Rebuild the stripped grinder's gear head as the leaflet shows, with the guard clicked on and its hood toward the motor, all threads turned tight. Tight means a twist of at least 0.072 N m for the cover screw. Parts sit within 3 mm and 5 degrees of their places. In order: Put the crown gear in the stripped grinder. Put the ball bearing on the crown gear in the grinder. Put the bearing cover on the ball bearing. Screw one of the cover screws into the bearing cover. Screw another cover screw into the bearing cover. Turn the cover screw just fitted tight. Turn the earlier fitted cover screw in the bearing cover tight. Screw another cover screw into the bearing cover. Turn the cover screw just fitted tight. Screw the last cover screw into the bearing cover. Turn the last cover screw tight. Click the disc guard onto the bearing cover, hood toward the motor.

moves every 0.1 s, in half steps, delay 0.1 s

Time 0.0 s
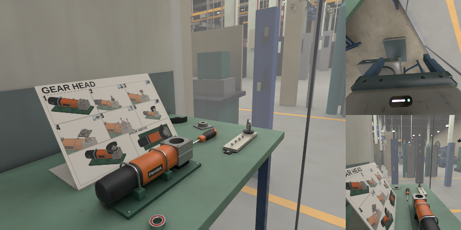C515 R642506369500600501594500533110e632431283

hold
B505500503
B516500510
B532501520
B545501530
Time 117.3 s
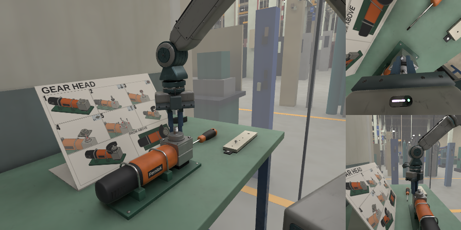C515 R497556401498600500600502509015e557447359

R491500524
R468498508
R467498486501502497500
R483498472
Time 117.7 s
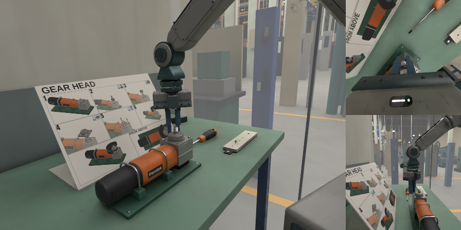C515 R496556404500600499600500508015e555449360

R512500477
R533502492500498504500
R534504513
R519502527
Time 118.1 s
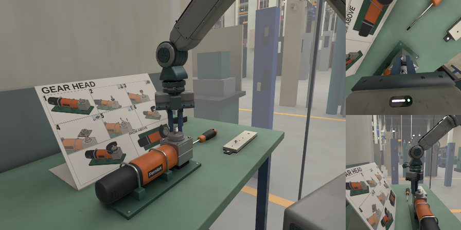C515 R497556401498600500600502509015e557447358

R493500523
R467498510500502496500
R467498486
R483500472
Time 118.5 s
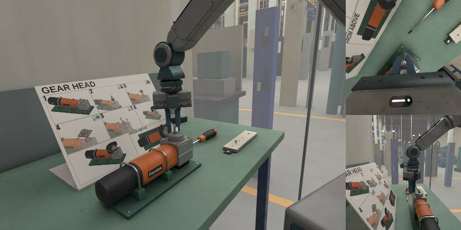C515 R496556404501600499600499507015e555449360

R512500477
R535502491
R535502510499500503500
R524502520
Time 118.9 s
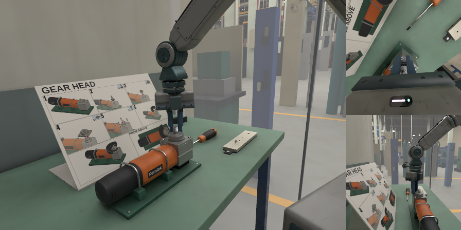C515 R497556401499600501600501508015e557447358

R523502522
R523502522
R523502518500502496507
R524502515502502495500
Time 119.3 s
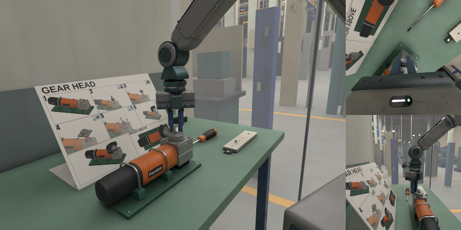C515 R497556402497600499600503509016e558447360

hold
hold
hold
R526502508
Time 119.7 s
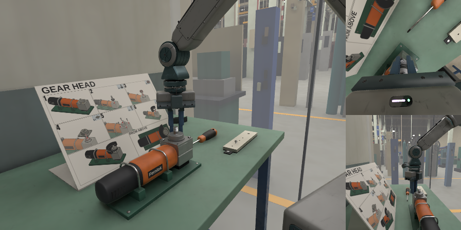C515 R498556403497600499600503508016e558447360

hold
hold
R494500505
R469498499
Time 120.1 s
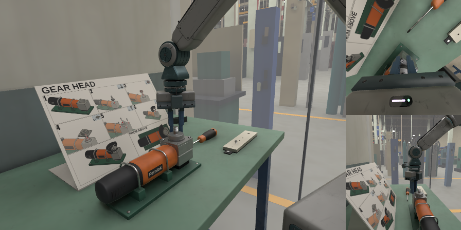C515 R497556403497600499600503508016e558447360

R467498486
R483500472
R511502475
R533502492500498504500
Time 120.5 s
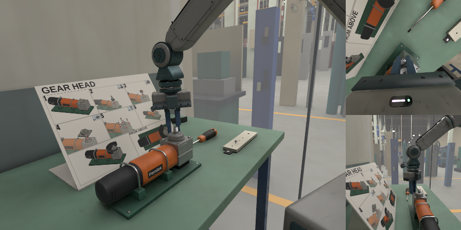C515 R496556402501600500600499507014e554449360

R535502515
R519502527
R490500522499502498500
R467498508
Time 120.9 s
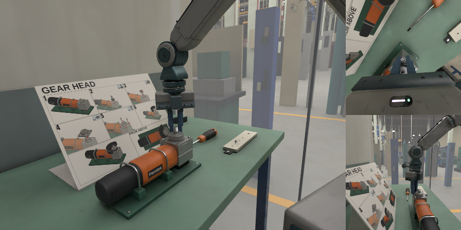C515 R497556402498600500600502510014e557447359

R468498488501502497500
R484498474
R512500477
R535502491
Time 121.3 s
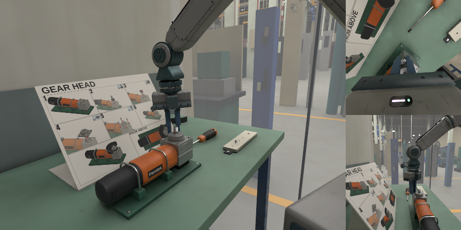C515 R496556402501600500600499507014e554449359

R535502510499500503500
R523502522
R521502523
R522502521
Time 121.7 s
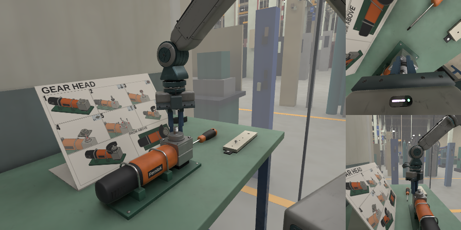C515 R497556402498600500600502509015e557447359

R525502517500502496506
hold
R524502515502502495500
hold
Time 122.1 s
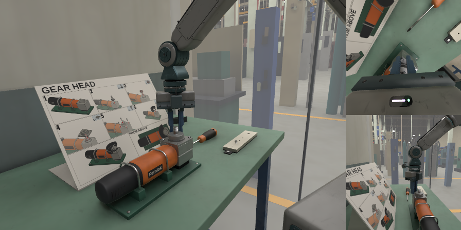C515 R497556403497600499600503508015e558447360

hold
R510502509
R498500505502498495500
R496500502502484495500
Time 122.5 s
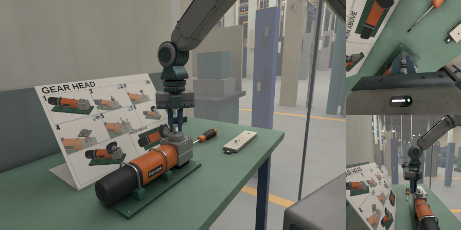C515 R497556403498600499600502508013e557447360

R498500496501466497500
R498500495502438499510
R498500495500422500500
R497500497500444500478
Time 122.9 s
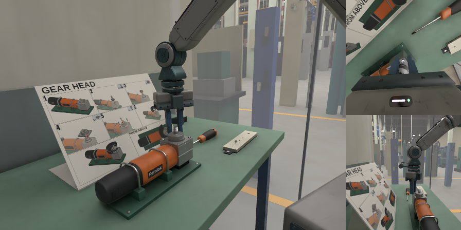C515 R497556403499600500592501538022e557448361

R497500499500478500500
hold
R502500499500500500500
R502500499499504498500
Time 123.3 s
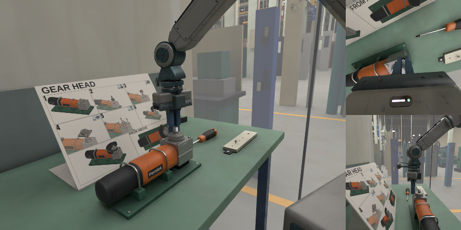C515 R496556403499600500584501554008e558448363

R502500499499528498500
R503500501500554500500
R504500500500568500500
R504500500500570500500
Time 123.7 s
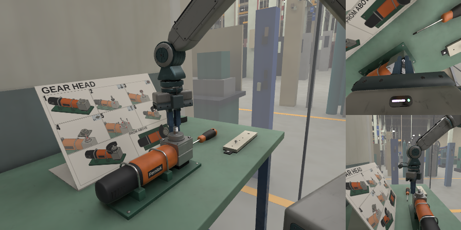C515 R496556403499600500595501531008e557448362

R504500500500568500500
R504500500500564500510
R502500499500542500504
R502500499
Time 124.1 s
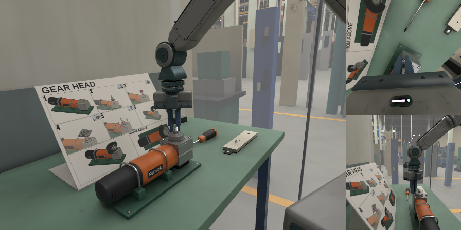C515 R497556403499600500599501485008e555448358

hold
hold
hold
R500500500500492500500
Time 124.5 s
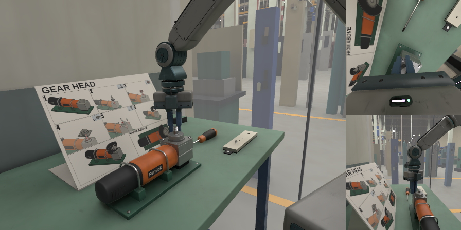C515 R497556403499600500598501482012e555448358

R498500501500454500500
R498500501500414500500
R496500502500392500500
R496500500500394500500
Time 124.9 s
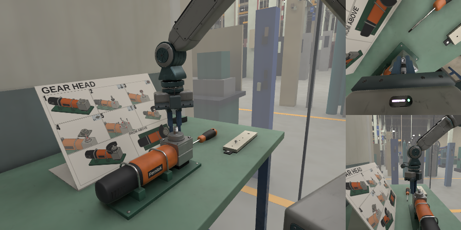C515 R497556403499600500597501523012e556448360

R497500499500432500500
R499500498500474500500
hold
hold
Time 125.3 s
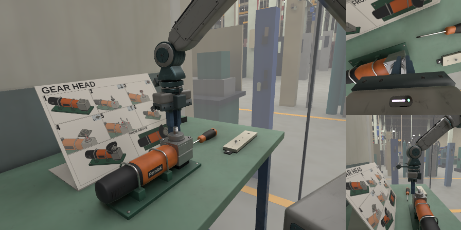C515 R496556403500600500580500560012e558448363

R500500500500504500500
R500500500500508500500
R500500500500510500500
R500500500500510500500
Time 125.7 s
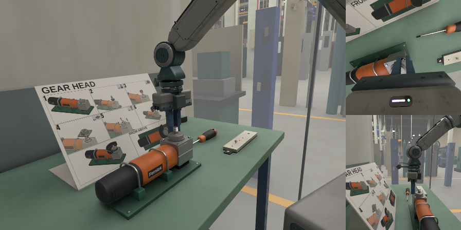C515 R496556403500600500582500557012e558448363

hold
hold
hold
R503500501500500500488
hold
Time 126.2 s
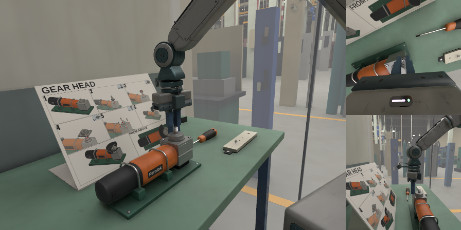C515 R496556403500600500584500554012e557448363

R500500500
hold
R500500500500510500500
R500500500500526500500
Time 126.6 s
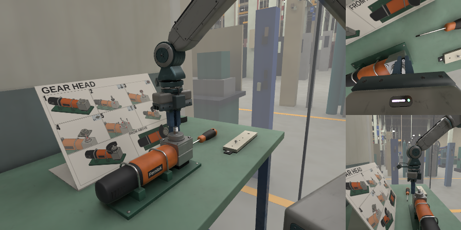C515 R496556403500600500584500553008e557448363

R502500499500536500500
R503500501500540500500
R503500501500534500500
R502500499500524500500
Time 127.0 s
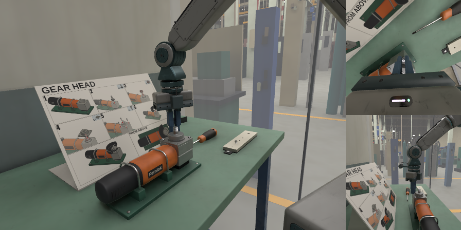C515 R496556403499600500595501530008e557448361

R502500499500516500500
R502500499500514500500
R502500499500512500500
R502500499500512500500
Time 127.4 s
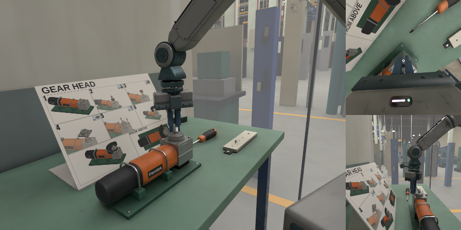C515 R496556403499600500598501518008e556448360

R502500499500520500500
R503500501500530500500
R503500501500532500500
R503500501500524500500
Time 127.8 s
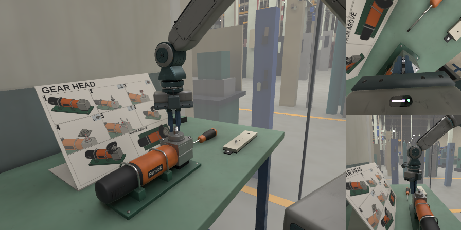C515 R497556403499600500600501502008e556448359

R502500499500516500500
R502500499500514500500
R502500499500512500500
R502500499500512500500
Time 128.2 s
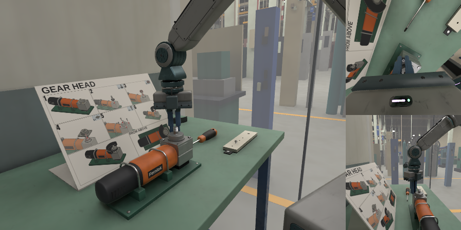C515 R497556403499600500599501489008e555448358

R502500499500510500500
hold
hold
R503500501499500498510
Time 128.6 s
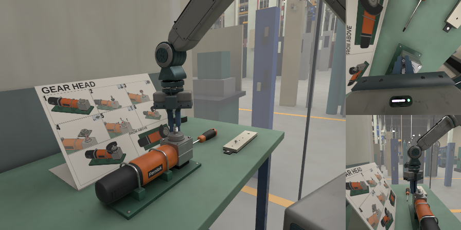C515 R497556403499600500599501484008e555448358

R503498501499496498504
R503498501500472500500
R496500500500452500500
R483500501500462500500
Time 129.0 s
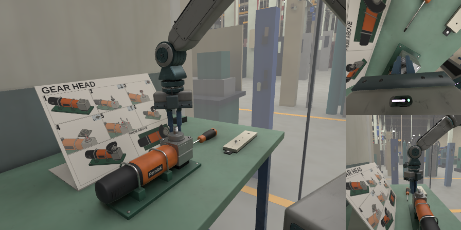C515 R497556403500600500600500496012e555448358

R472498501
R476498491
R484498479
R511500480500500504500
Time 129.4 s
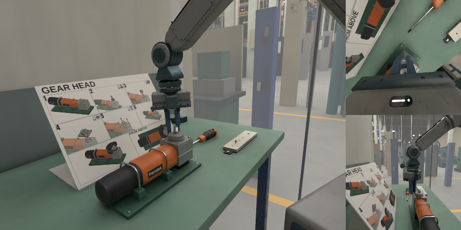C515 R496556403502600500600498507015e554449360

R534502493
R534502518
R520502526
R492500521
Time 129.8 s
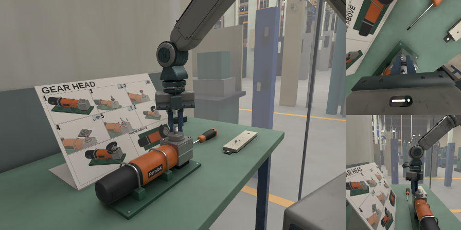C515 R497556401498600500600502509015e557447359

R469498509
R468498488501502497500
R484498474
R512500477
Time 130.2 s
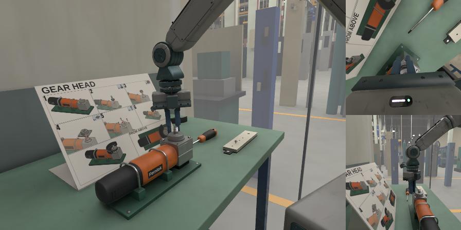C515 R496556403501600500600499507014e554449360

R535502491
R535502510499500503500
R525502522
R523502522
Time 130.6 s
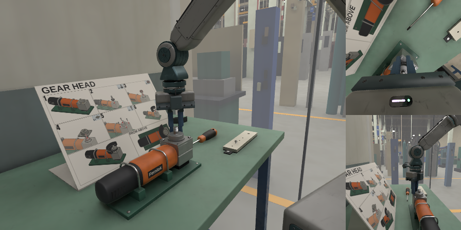C515 R497556401498600500600502509015e557446358

R524502520
R524502515500504496507
R526502515
hold
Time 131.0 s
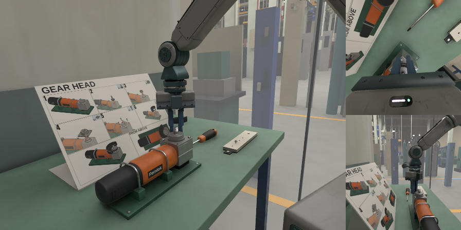C515 R497556402497600499600503508016e558447360

hold
hold
R510500509
R498500505501498493500
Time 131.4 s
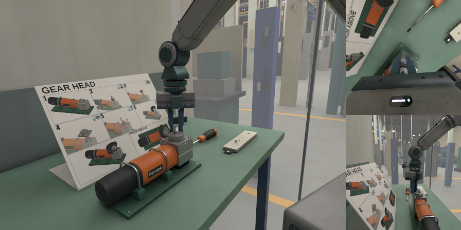C515 R497556403497600499600503508016e558447360

R496500502502484495500
R498500496501466497500
R498500495502440499500
R498500495500424500500
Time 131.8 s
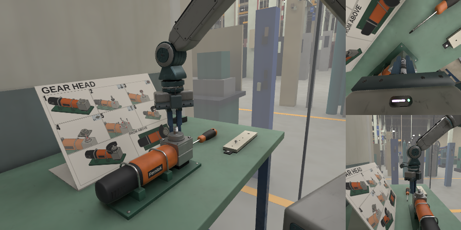C515 R497556403499600500597501524013e556448361

R498500496500444500500
R497500499500476500500
hold
R500498500500500500488
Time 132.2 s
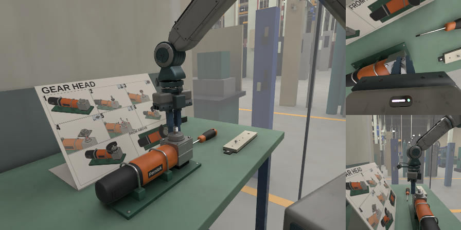C515 R496556402499600500584500554012e558448363

hold
R500498500
hold
R500498500500506500500
R503500501500530500500
